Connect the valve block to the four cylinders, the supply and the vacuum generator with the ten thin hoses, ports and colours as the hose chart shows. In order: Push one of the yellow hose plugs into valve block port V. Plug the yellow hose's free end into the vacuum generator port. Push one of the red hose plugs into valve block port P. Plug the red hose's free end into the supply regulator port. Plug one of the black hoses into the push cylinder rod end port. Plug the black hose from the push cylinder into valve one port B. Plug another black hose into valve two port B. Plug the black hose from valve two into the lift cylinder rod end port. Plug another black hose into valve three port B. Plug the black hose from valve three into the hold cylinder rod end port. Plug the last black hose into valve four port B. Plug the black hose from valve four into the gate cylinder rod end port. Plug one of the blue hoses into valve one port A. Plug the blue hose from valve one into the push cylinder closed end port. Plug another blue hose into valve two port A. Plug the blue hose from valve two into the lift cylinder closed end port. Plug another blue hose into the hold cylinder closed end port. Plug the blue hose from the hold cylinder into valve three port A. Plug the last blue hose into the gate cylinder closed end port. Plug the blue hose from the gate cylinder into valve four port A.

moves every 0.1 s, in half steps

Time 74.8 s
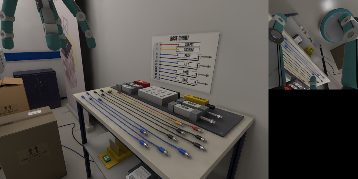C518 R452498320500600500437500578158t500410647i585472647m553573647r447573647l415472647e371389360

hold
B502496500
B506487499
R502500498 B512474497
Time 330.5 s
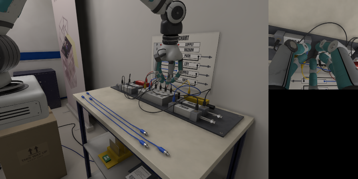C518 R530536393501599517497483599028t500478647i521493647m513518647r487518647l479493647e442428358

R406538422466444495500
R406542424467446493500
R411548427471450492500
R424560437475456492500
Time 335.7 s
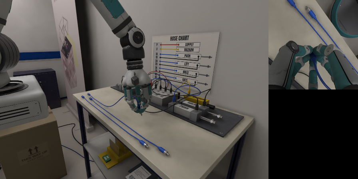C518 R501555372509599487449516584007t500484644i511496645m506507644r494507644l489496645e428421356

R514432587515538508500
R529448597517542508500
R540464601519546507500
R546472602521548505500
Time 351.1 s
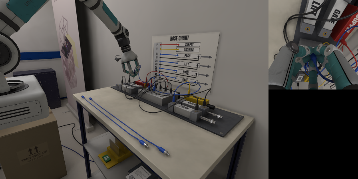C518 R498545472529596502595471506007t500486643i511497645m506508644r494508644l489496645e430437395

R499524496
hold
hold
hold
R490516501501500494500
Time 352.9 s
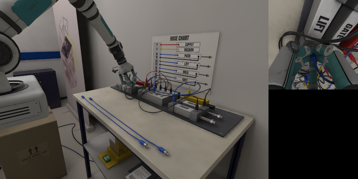C518 R495562473539592503592461506007t500486643i511497645m506508644r494508644l489497645e430442401

R499516496
R499518496
R501518496
R501520496
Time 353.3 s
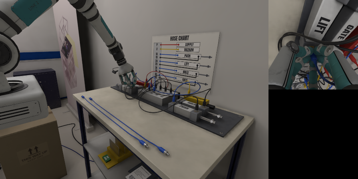C518 R495563473540592503592460507007t500487642i511497645m506509644r494508644l489497645e430443401

R499522496
R499524496
R501518496
hold
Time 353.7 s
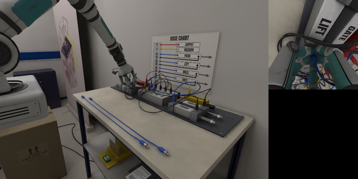C518 R495564473540592503592460506007t500487642i511497645m506509644r494509644l489497645e430443402

hold
R501510496
R501504496
R501498496
R499494496
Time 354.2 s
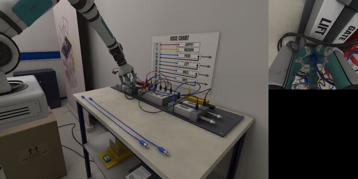C518 R495564473539592503592461507007t500487642i511497645m506509644r494508644l489497645e430443402

R498492498
hold
R498492498
hold
hold
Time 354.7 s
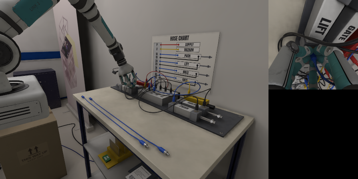C518 R495564473539592503592461507007t500486643i511497645m506508644r494508644l489497645e430443401

R498500498502500498500
R498506498
R499512496
R501516496
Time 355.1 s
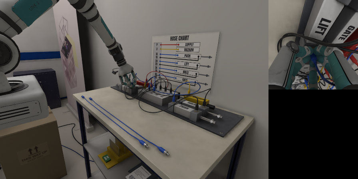C518 R495564473540592504591460506007t500487642i511497645m506509644r494508644l489497645e430443401

hold
hold
R501510496
R501504496t500516490i469509475r517477478l531509475
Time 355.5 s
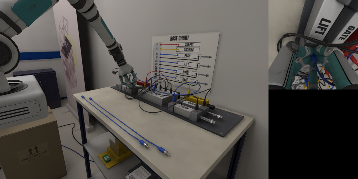C518 R495564473540592504591460506007t500487642i511497645m506509644r494508644l489497645e430443402

R501502496t500511494i477507483m489484486r512484485l522506483
R499500496t500501500i495501495m498497497r502498497l505501495
R499498496t500493503i508497500m506508502r494508502l492497500
Rt500492504i510496502m507509503r493509503l491496502
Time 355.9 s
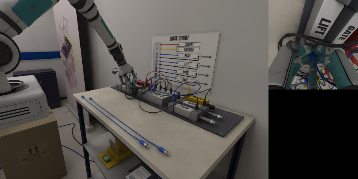C518 R495564473540592504592460506016t500483645i515496645m509512644r491512644l485495645e430443401

R500496498t500492503i510496502m507509503r493509503l490496502
Rt500494503i505498502m503505502r497504502l495498502
Rt500494502m501501500r500501500l499500500
R499500496t500495502i499500500m499500500
R499496496t500494503
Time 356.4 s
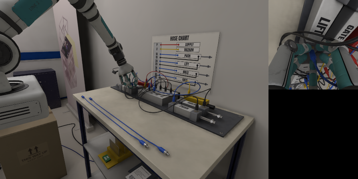C518 R495563473540592504591460506027t500480646i522493647m513518646r487518647l479493647e430443401

R499472496
R499442496
R501410496500496500500t500501499
R501392490500490502500t500503498
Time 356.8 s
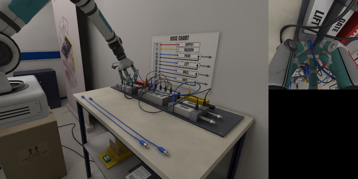C518 R495552473540592504591460508030t500475648i521493647m513518646r487518646l479493646e427437397

R505388468499478508500
R511400439499468510500t500502499
R515440409496460512500t500501500
R518480387494456511500
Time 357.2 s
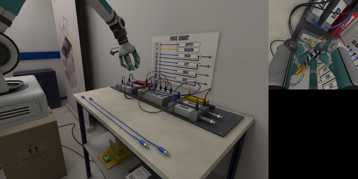C518 R497532461532594511590466529028t500478646i521493647m513518646r487518646l479493646e423426380

R521504384494454511500
R518512387492452513500
R518514389490450513500
R517514391490446511500
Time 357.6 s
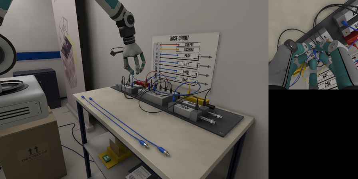C518 R501534436518597515576476561028t500478647i521493647m513518646r487518646l479493646e423422368

R518514387488444510500
R519516381484440510500
R522518376483436508500
R520518374481434507500
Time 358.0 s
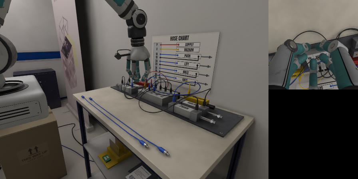C518 R504538414506599512547487587028t500478647i521493647m513518646r487518646l479493646e426421362

R518518375479436505500
R520518376480436501500
R520518376480438499500
R518518375480440497500
